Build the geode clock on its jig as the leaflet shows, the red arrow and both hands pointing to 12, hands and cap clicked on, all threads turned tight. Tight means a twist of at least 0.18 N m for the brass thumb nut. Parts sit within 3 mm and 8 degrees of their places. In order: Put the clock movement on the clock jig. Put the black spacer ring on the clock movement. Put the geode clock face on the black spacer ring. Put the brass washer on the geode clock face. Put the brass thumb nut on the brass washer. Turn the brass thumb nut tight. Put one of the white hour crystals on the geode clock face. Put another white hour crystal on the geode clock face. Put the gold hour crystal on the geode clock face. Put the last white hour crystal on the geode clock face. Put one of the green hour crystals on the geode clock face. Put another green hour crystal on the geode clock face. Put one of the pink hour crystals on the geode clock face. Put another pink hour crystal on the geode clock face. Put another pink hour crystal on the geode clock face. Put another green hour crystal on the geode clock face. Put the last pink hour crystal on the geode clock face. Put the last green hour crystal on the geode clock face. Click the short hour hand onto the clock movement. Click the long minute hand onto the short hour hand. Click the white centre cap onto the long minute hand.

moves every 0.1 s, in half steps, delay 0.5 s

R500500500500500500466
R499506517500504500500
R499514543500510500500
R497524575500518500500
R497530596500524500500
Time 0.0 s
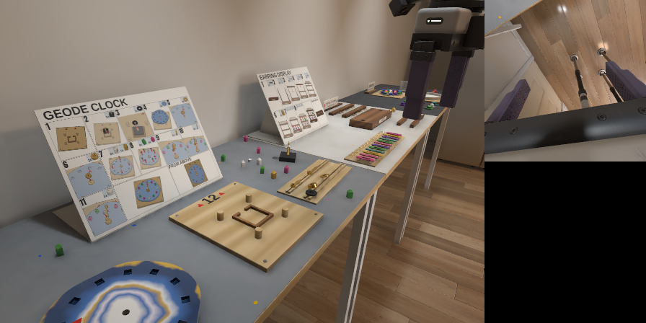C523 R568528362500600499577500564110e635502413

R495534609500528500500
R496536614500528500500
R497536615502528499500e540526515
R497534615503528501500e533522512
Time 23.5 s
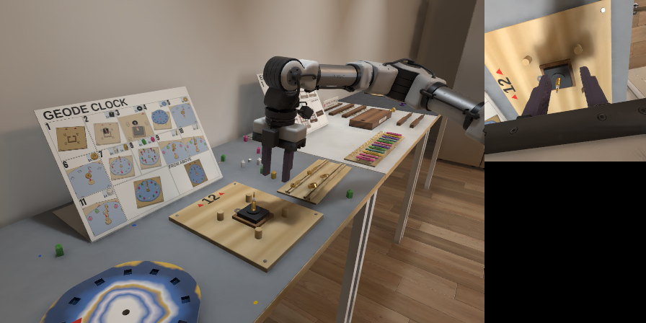C523 R520581415497600501580503440049e602529457

R459496396526482550500e435484444
R459496396525482551500e426510442
R461494397523484552500e420528437
R462494394520484551500e419528428
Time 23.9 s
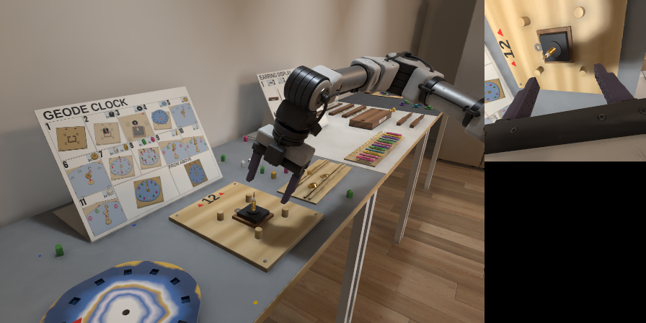C523 R513581399471594517580534451080e595524452

R462494394518484552500e424518416
R462494394518484552500e429502401
R464496393517484553500e432504391
R465500392515484554500e437512384
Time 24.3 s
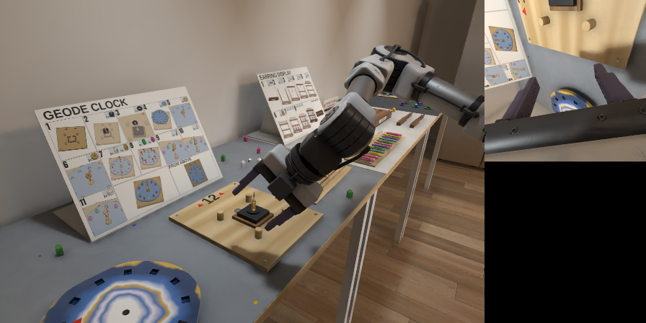C523 R505581378439574528568567469080e582521441

R468510395512484549500e445520381
R469530409507490531500e457524393
R472548425e467532410
R481558458e480530437
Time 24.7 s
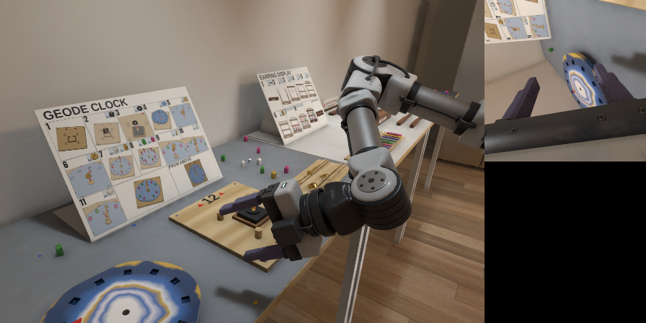C523 R497580357415544528542590486080e566525424

R489552486e489518464
R496532500e496508486
R498512501e499500494
hold
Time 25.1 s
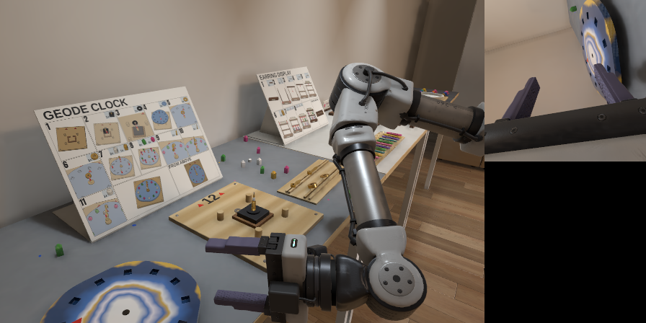C523 R490584335403511521511599497080e553530397

hold
hold
R492510505
R482518509e500500496
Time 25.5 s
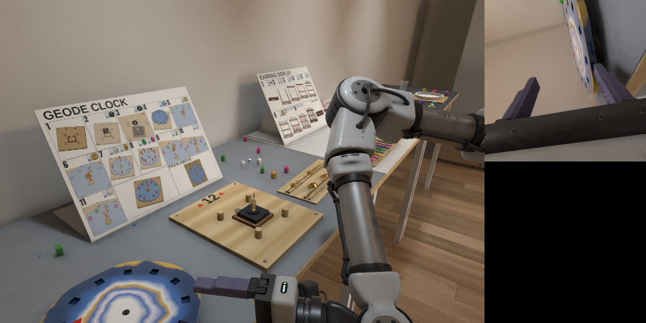C523 R488592331403511522511599497080e552532392

R468518513e500496493
R458506512501500502500e500494493
R455502511e500498500
R459500509e500498500
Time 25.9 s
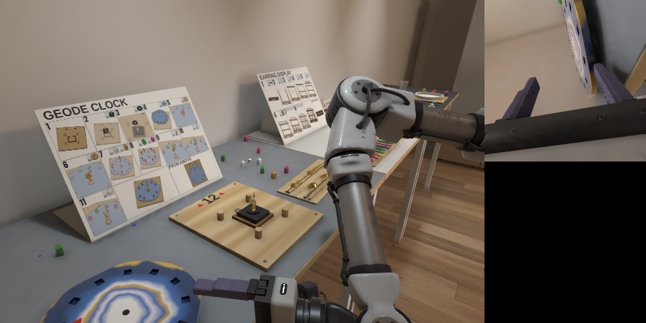C523 R488593331403512522512599497080e552532392

R474500504
hold
hold
R500500500500500500460
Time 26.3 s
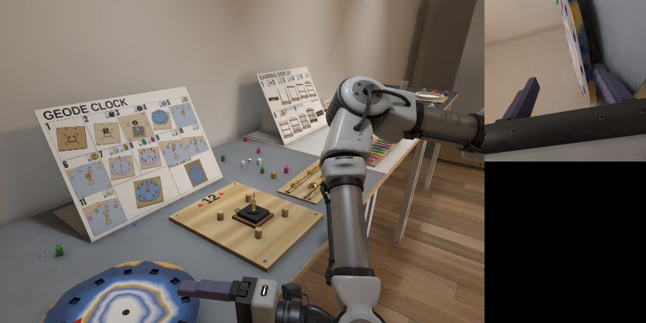C523 R481595334403511522511599498080e552532391

R500500500500500500460
R500500500500500500460
hold
R500500500500500500460
R500500500500500500460
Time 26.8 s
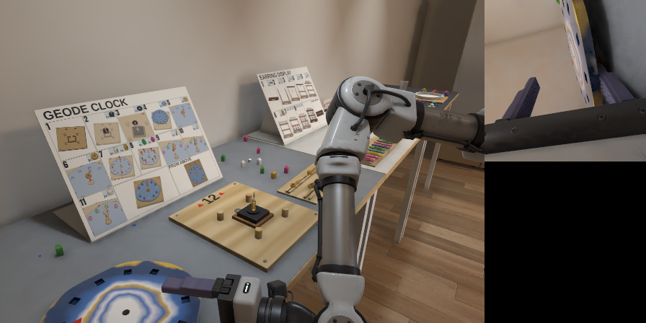C523 R476595334403511522511599498080e552532390

R500500500500500500460
R500498500500500500460
R500498500
hold
hold
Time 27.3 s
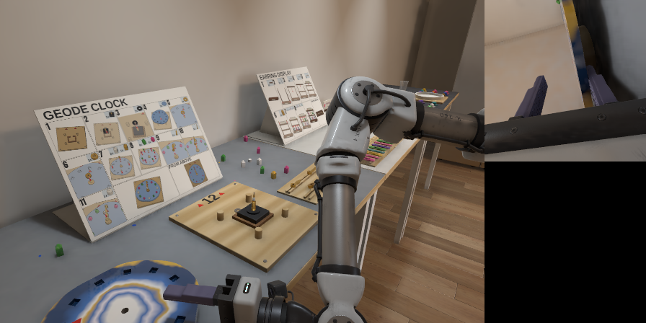C523 R476596334403511522511599498048e552532390

hold
hold
hold
hold
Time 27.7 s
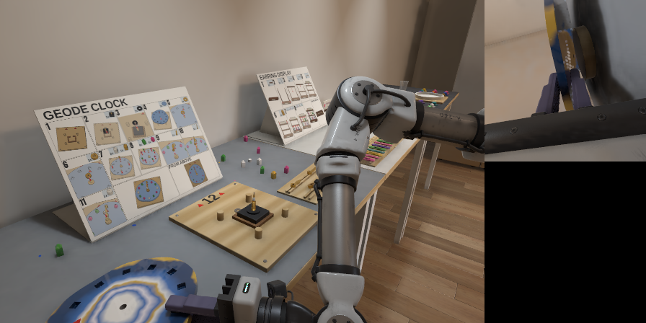C523 R476596334403512522512599498010e552532391

hold
R500494500
hold
hold
